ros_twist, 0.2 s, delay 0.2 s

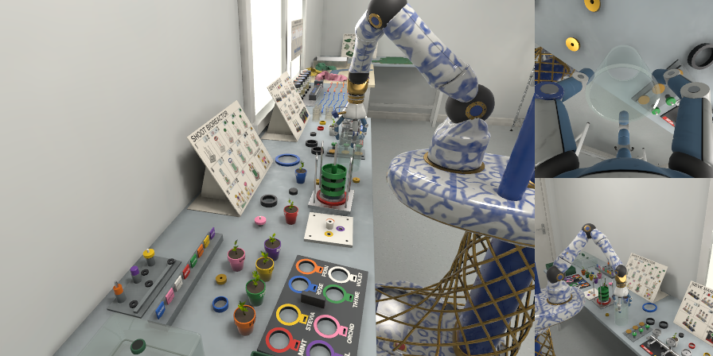R 404 -197 127, 0 1 -100, 38 -92 0, 89, tips 0 -54 147, 45 26 146, -45 26 147. Base. Camera 164 996 602, 40 -78 -48, -89 -45 -2

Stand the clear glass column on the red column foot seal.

twist: {linear: {x: -0.005, y: 0.131, z: 0.209}, angular: {x: 0.01, y: -0.01, z: 0.35}}
gripper: {position: 0.074}
thumb: {thumb_x: 0.000, thumb_y: 0.000, thumb_z: 0.000}
index: {index_x: 0.000, index_y: 0.000, index_z: 0.000}
middle: {middle_x: 0.000, middle_y: 0.000, middle_z: 0.000}
cmd_vel: {linear: {x: 0.000, y: 0.000}, angular: {z: 0.00}}
